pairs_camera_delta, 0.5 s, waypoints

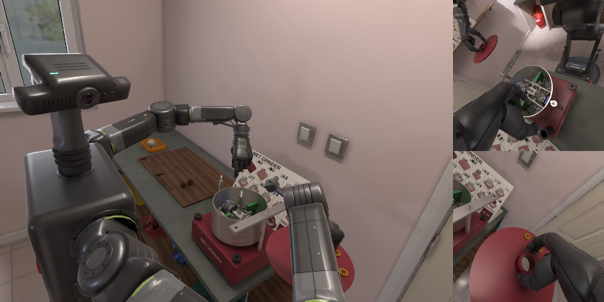R 206 245 624, -8 90 42, 80 -19 57, 41, tips 15 17 125, 24 73 126, 6 74 125, -10 43 56, -22 42 51. L 33 76 1016, -13 81 57, -12 -58 80, 29, tips 15 -16 124, 15 -77 125, 6 -44 74, -10 -40 66, -22 -39 59. Base. Camera 812, 8 -90 -43

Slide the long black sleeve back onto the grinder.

R: position x=+0 y=+0 z=+0 grip=-15 thumb thumb_x=+1 thumb_y=+29 thumb_z=-8 index index_x=-3 index_y=-16 index_z=-4 middle middle_x=+0 middle_y=-15 middle_z=-5 ring ring_x=+0 ring_y=+0 ring_z=+0 little little_x=+0 little_y=+0 little_z=+0 | L: position x=+19 y=-9 z=+30 rotation rx=+0.7 ry=-41.8 rz=-25.7 grip=+1 thumb thumb_x=-1 thumb_y=+0 thumb_z=+0 index index_x=+0 index_y=+0 index_z=+0 middle middle_x=+0 middle_y=+0 middle_z=-1 ring ring_x=+0 ring_y=+0 ring_z=+0 little little_x=+0 little_y=+0 little_z=+0 | base forward=+0 left=+0 turn_left=+0.0
